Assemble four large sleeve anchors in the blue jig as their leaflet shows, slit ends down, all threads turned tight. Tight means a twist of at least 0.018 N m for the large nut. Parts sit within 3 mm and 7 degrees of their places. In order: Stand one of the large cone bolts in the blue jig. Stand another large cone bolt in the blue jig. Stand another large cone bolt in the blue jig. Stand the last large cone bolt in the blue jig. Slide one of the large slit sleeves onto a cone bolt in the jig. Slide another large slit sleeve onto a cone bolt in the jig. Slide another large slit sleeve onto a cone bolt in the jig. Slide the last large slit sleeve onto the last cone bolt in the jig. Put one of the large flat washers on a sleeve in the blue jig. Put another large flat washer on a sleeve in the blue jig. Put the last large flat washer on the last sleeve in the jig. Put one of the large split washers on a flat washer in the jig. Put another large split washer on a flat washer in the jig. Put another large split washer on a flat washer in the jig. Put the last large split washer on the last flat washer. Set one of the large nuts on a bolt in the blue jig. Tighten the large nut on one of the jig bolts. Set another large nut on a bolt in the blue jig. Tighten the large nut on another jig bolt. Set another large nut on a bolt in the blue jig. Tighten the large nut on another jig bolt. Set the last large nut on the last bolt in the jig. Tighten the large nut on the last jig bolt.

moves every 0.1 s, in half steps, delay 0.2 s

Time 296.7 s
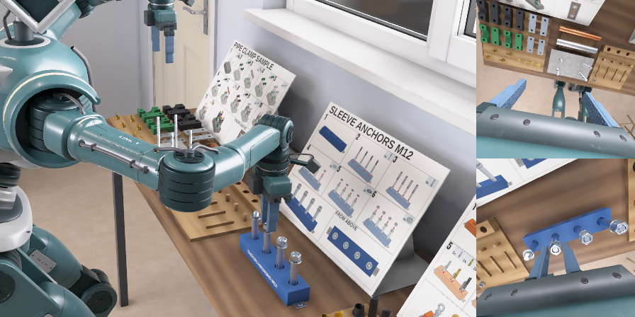C525 R526676539500600500533500406026e489617473 L457621664500600500541500409110e395592696

R500500502500500500474
hold
R500500500
hold
R500500500500526500500
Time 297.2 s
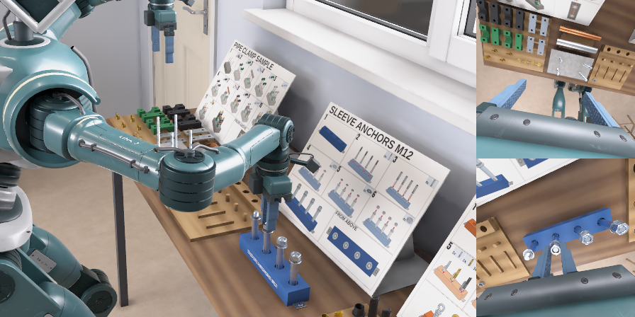C525 R526676539500600500533500406019e489617473 L457621664500600500541500409110e395592696

R500500500500572500500
R500500500500608500500e500498500
R500500500500620500500
R500500500500622500500
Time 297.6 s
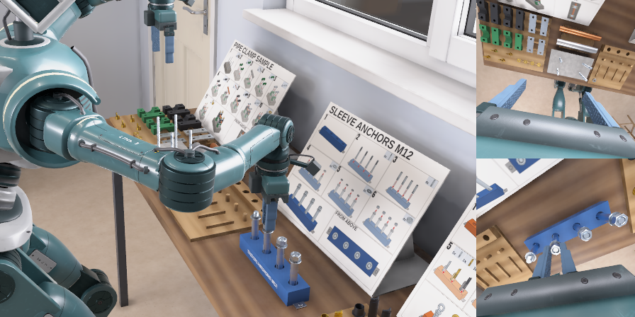C525 R526676539500600500501500400018e489617473 L457621664500600500541500409110e395592696

R500500500500620500500
R500500500498620500500e500494498
R500500500498622500500
R500500500498622500500
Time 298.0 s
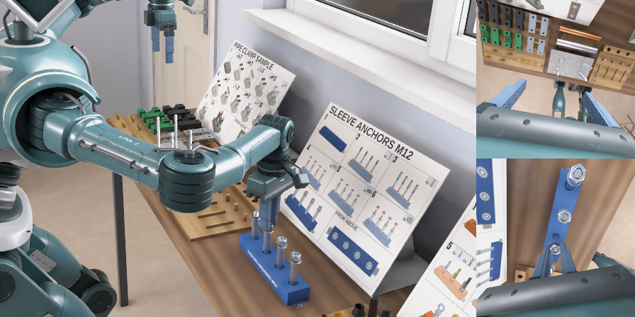C525 R526676539500600500424500435018e489617473 L457621664500600500541500409110e395592696

R500500500500622498500
R500500500500620498500
R500500500500622500500
R500502500500622500500
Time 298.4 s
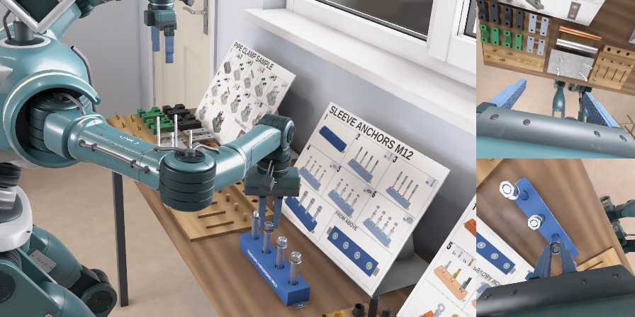C525 R526676539500600500401500517018e489617473 L457621664500600500541500409110e395592696

R500502500498622500500
R500502500498620500500e500494498
R500502498498620500500
R500502498500622500500
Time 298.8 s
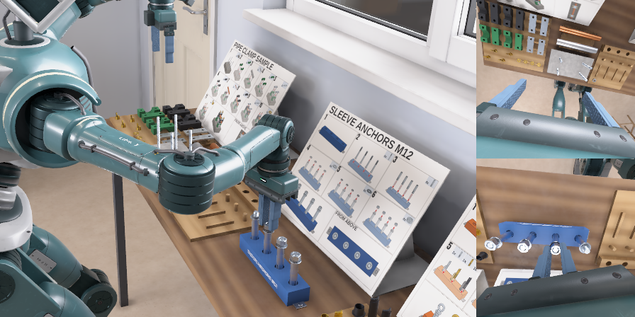C525 R526676539500600500450500586018e489618473 L457621664500600500541500409110e395592696

R500502498498622500500
R500502500498622500500
R500502500498620500500
R500502500498620498500
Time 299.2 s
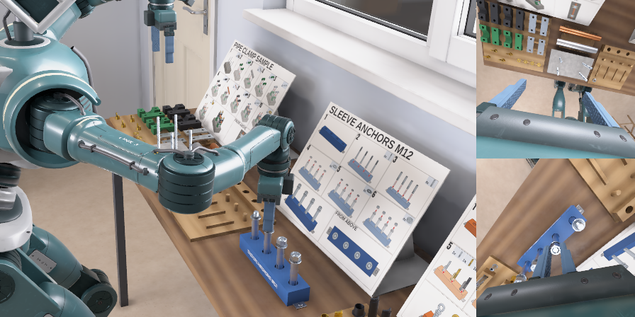C525 R526676539500600501534500594018e489618473 L457621664500600500541500409110e395592696

R500502500498620500500
R500502498498620500500e500498500
R500502498498622500500
R500502498498596500500
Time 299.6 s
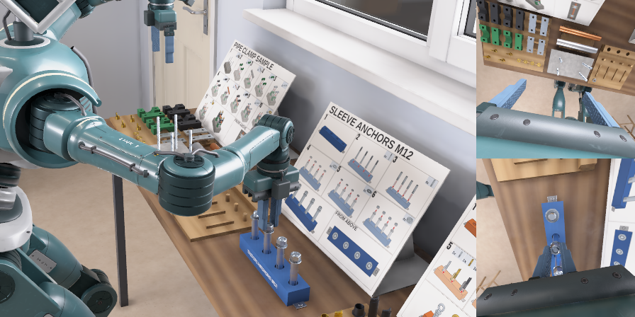C525 R526676539500600500594500535018e489619473 L457621664500600500541500409110e395592696

R500502500498550500500
hold
hold
hold
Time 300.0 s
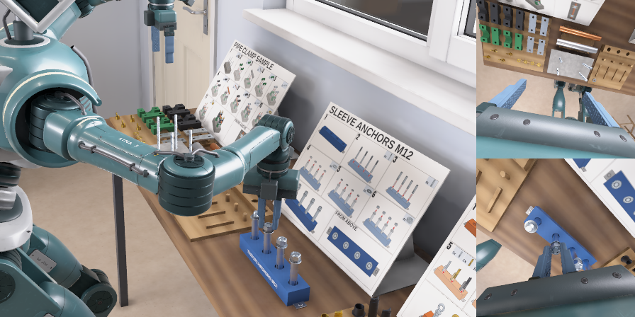C525 R526676539500600500598500481018e489619473 L457621664500600500541500409110e395592696

R500502498500498500510
R500502498500498500508
hold
hold
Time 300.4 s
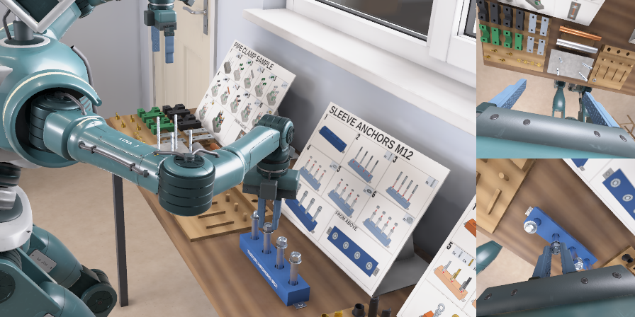C525 R526676539500600500598500481026e489619473 L457621664500600500541500409110e395592696

R500498502500474500500
R500498502500430500500
R500500502500396500500
R500500500502386502500
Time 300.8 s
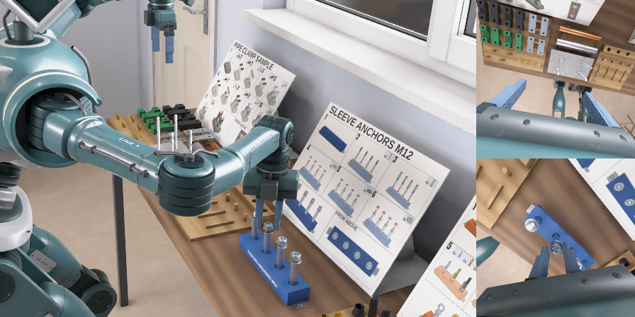C525 R526676539500600500600500503026e489619473 L457621664500600500541500409110e395592696

R500500500502384502500e500490498
R502500498500384500500
R500498500500384500500
R500500500500384500500
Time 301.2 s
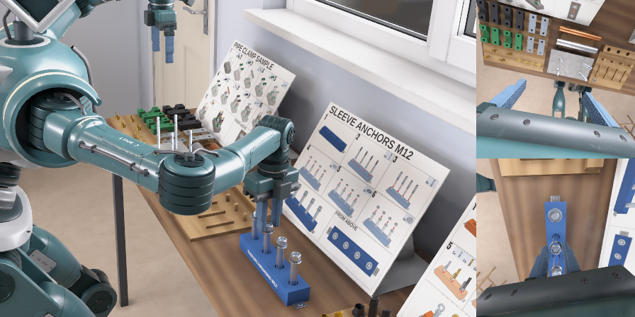C525 R526676539500600500565500576026e489618473 L457621664500600500541500409110e395592696

R500500500502382500500
R500500500502382500500
R500500500500384500500
R500500500500384500500
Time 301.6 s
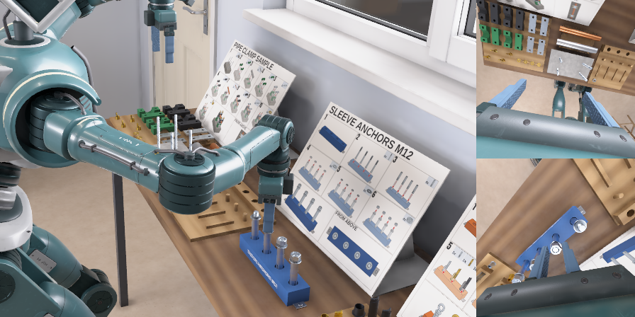C525 R526676539500600500487500599026e489618473 L457621664500600500541500409110e395592696

R500500500500384502500e500492498
R500500500500384502500
R500500500502382500500
R500500500502382500500
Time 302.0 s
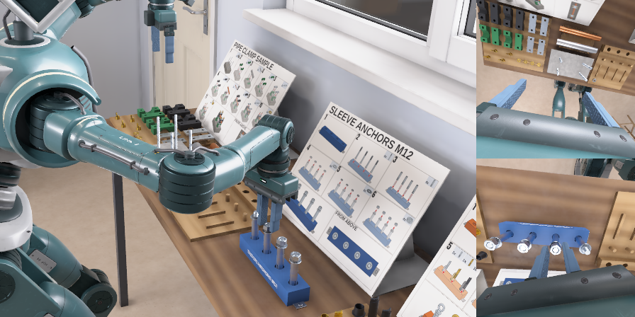C525 R526676539500600500418500557026e489617473 L457621664500600500541500409110e395592696

R500500500500384500500
R500500500500384500500
R500500500500384502500
R500498500500384502500e500492498
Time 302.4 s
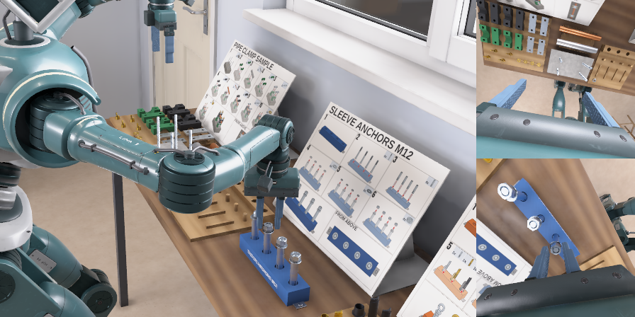C525 R526676539500600500403500477026e489618473 L457621664500600500541500409110e395592696

R500500500500408500500
R500500500500452500500
hold
hold
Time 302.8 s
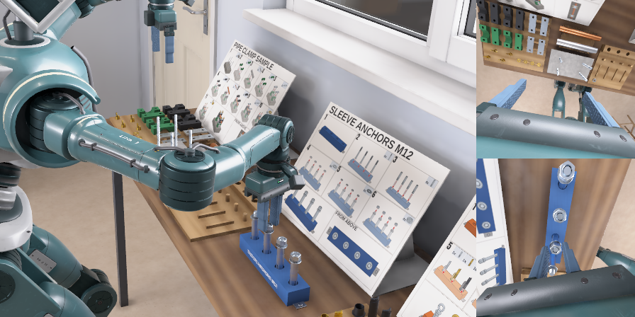C525 R526676539500600500435500424026e489617473 L457621664500600500541500409110e395592696

hold
R500500500500500500474
hold
hold
hold
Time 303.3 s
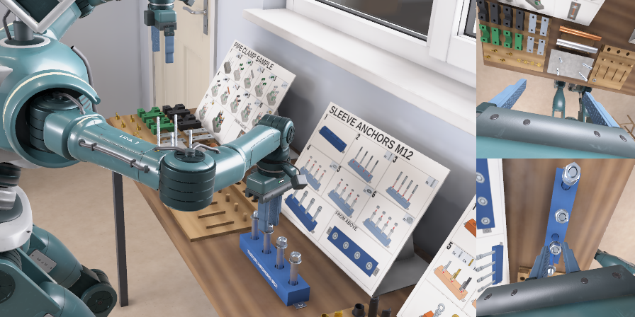C525 R526676539500600500435500424019e489617473 L457621664500600500541500409110e395592696

R500502500
R500508500
R500512500500526500500
R500512500500570500500
R500512500500602500500
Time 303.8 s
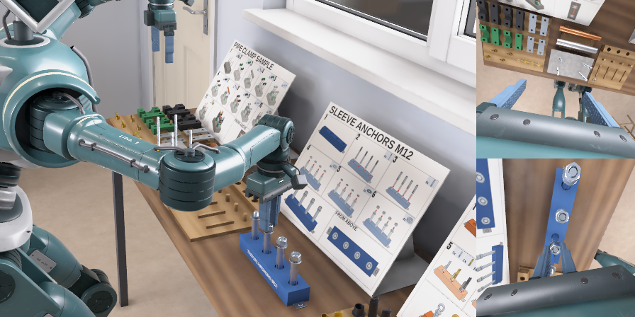C525 R526676539500600500430500428018e489617473 L457621664501600500541500409110e395592696

R500512500500614500500
R500512498500618500500
R500512498500620500500e500500500
R500512498498618500500
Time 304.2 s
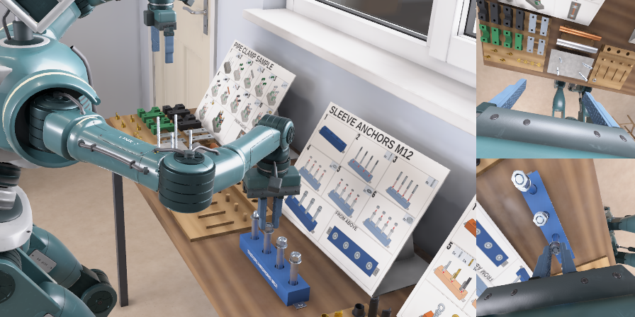C525 R526676539500600500400500497018e489618473 L457621664501600500541500409110e395592696

R500512500498618500500
R500512498498618500500
R500512498498618500500
R500512498498618500500
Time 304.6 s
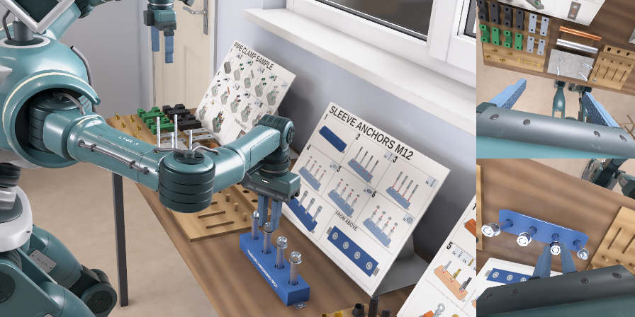C525 R526676539500600500431500572018e489618473 L457621664501600500541500409110e395592696

R500512498498618500500
R500512498498620500500e500500500
R500512498498618500500e500498500
R500514498498618500500e500500500
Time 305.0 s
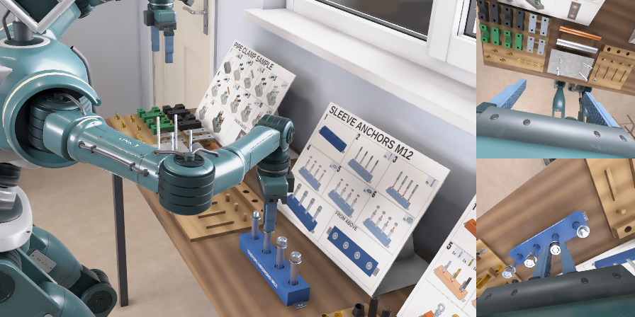C525 R526676539500600500507500600018e489618473 L457621664501600500541500409110e395592696

R500514498500618500500
R500514498500618500500
R500514498498618500500
R500514498498620502500
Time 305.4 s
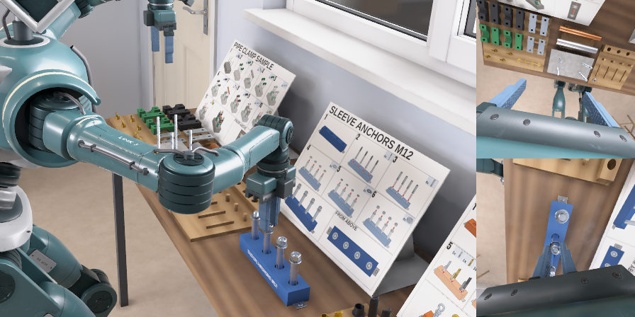C525 R526676539501600501579499562018e489618473 L457621664501600500541500409110e395592696

R499514496498620502500
R500514498500592500500
R498514498498548500500
hold
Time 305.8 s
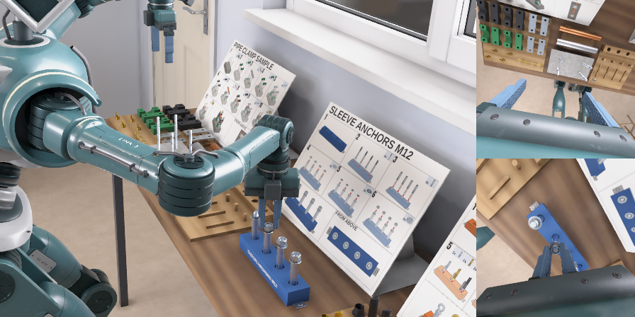C525 R526676539501600500599499489018e489619473 L457621664501600500541500409110e395592696

R500514498500504502500
hold
hold
hold
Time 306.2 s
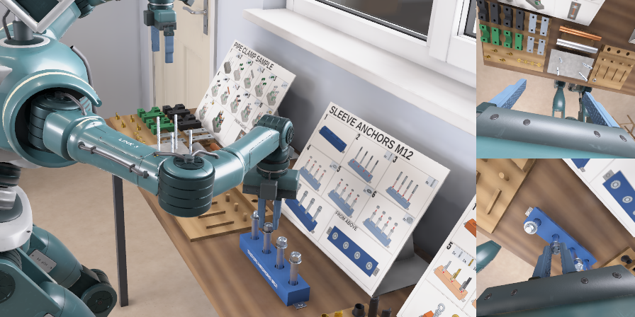C525 R526676539501600500598499482018e489619473 L457621664501600500541500409110e395592696

R500514498498500502510
R500514498498500502508
R500510498500500500500
hold
R498490500
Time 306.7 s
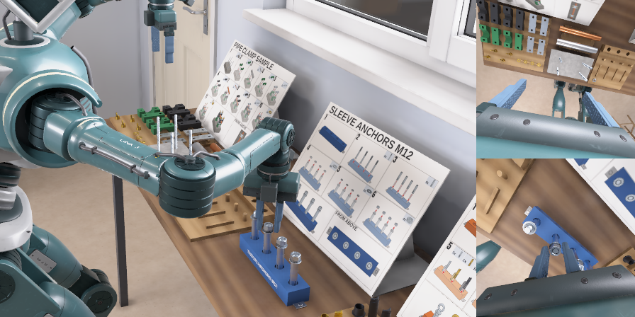C525 R526678539499600500598500482026e489620473 L457621664500600500541500409110e395592696

R500480500
R500464502500498500500
R498450502500496500500e502478500
R489454516500484500500
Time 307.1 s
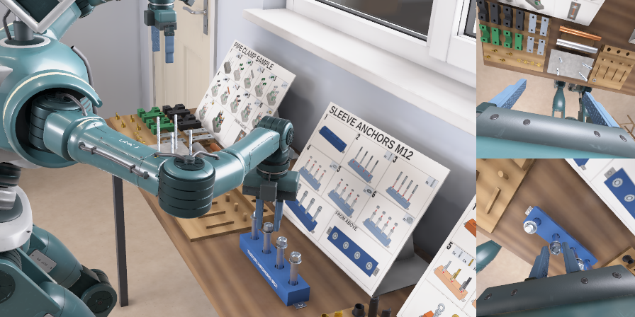C525 R526675539500600500598500482026e489619473 L457621664500600500541500409110e395592696

R468476536500466500500
R450500560500448502500
R440514572500436502500
R435522579500428500500
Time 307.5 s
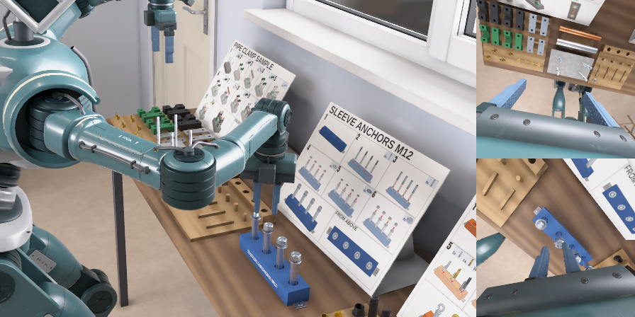C525 R522668544500600500600500499026e491617476 L457621664500600500541500409110e395592696

R434526582500426500500
R434526582500428500500
R432528582500428502500
R433528580500428502500e525512571
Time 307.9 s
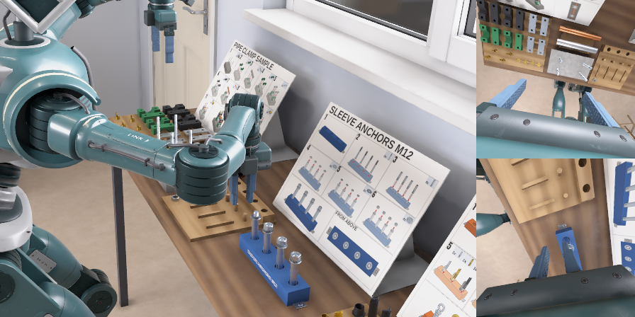C525 R508672560500600500588500548026e497620487 L457621664500600500541500409110e395592696

R433530580500428500500e523512577
R435530579502428500500e519512578
R433532578502428502500
R435532577500428500500
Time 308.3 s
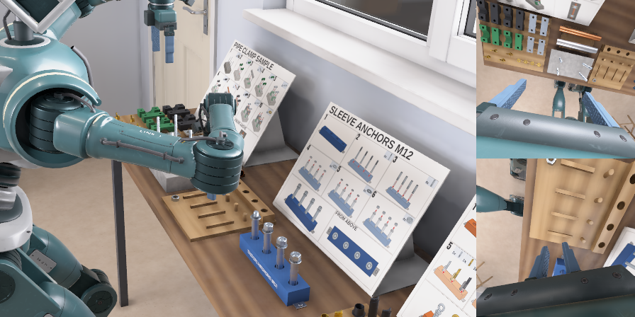C525 R494678576500600499552500586026e501623503 L457621664500600500541500409110e395591696

R433532580500428500500
R437532577500430500500
R440530572502434502500
R452524558502446502500
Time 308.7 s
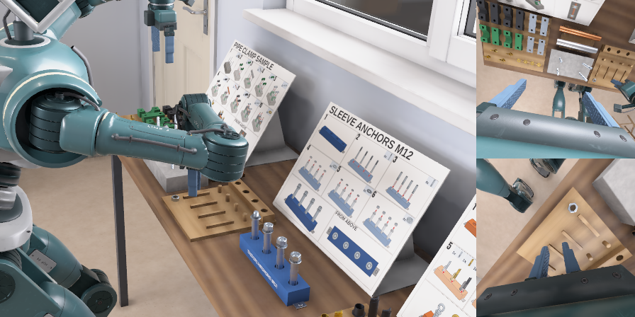C525 R479685592500600499501501600026e502627523 L457621664500600500541500409110e395592696

R467516541500462500500
R482508522500480500500
R492504510502492500500
hold
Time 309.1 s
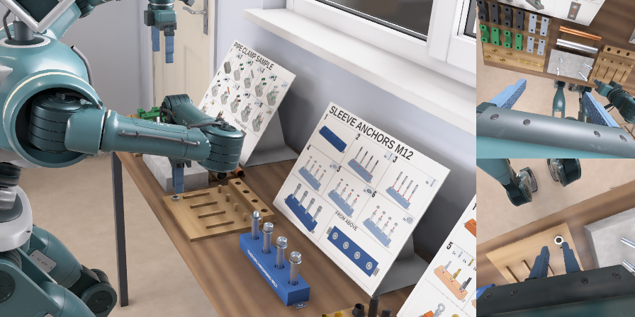C525 R470689603500600499467501594026e500629534 L457621664500600500541500409110e395592696

R500500500500500500500
hold
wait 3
R500516498
R500530498
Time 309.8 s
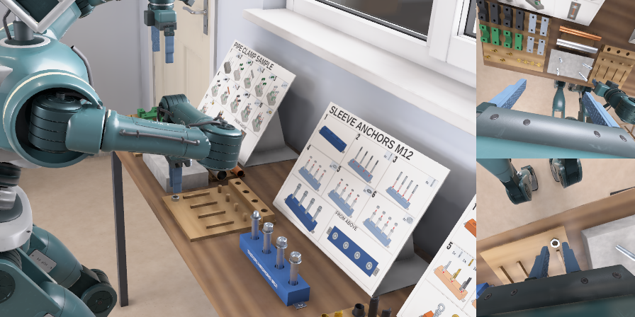C525 R470690604500600500465500594026e500629534 L457621664500600500541500409110e395592696

R500534498
R500528498
R500518498
hold
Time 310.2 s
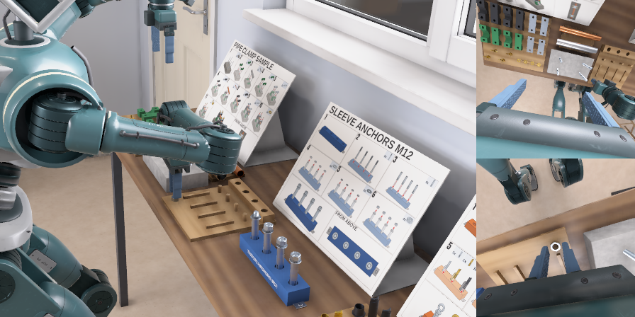C525 R470695603500600500465500594026e499632534 L457621664500600500541500409110e395592696

hold
R500500500
R500500500500500500474
hold
hold
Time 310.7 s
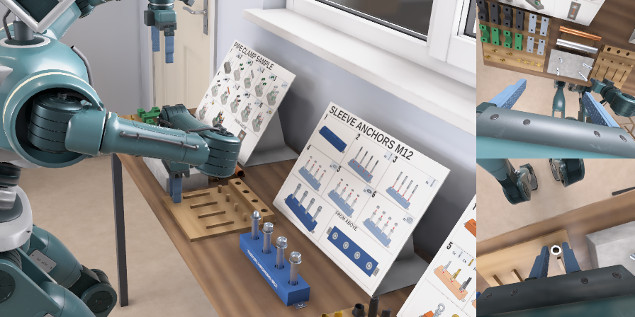C525 R470696603500600500465500594025e499632534 L457621664500600500541500409110e395592696

hold
R500498500
R500488500500498500500
R502474500500490500500
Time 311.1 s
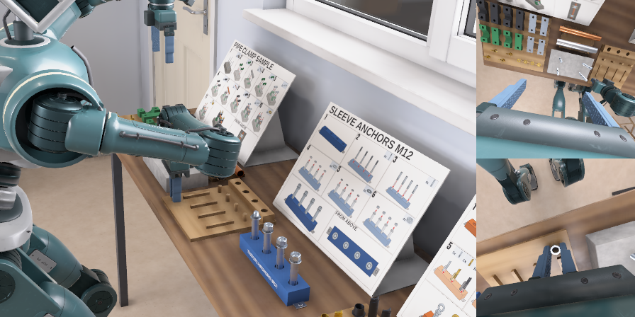C525 R470696603500600500465500594018e499632534 L457621664500600500541500409110e395592696

R514462489500460500500
R528456474500426502500
R538458462500406502500
R543464457500402502500
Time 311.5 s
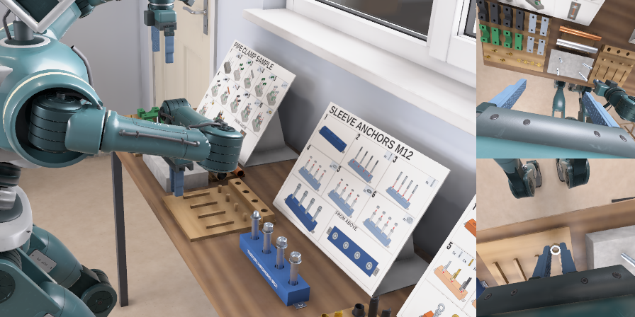C525 R472689601500600500441500581018e501627531 L457621664500600500541500409110e395592696

R545470455500402502500
R546472455500402500500e506462446
R546474455500400500500e503466449
R548476454500400500500
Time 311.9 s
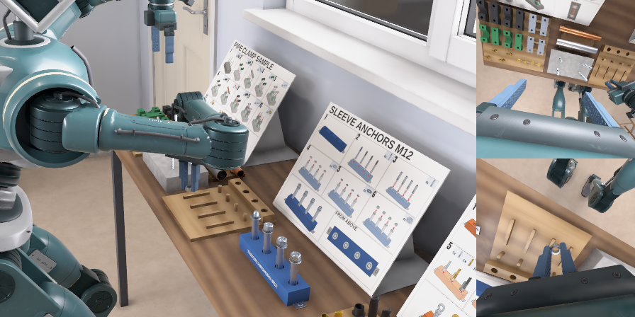C525 R482683592500600500403500523018e503620519 L457621664500600500541500409110e395592696

R548478452500402502500
R548480452500402502500
R548480452500400500500
R548480452500400500500
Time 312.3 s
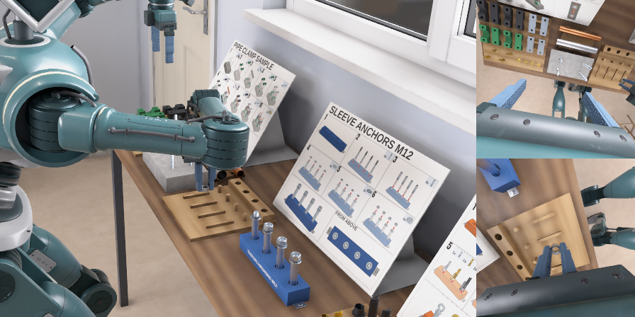C525 R492678582500600501411500454018e502616507 L457621664500600500541500409110e394591696

R548482450500402500500
R548484452500402500500
R548484452500402500500
R548484452500400500500e486486460 Le500502500
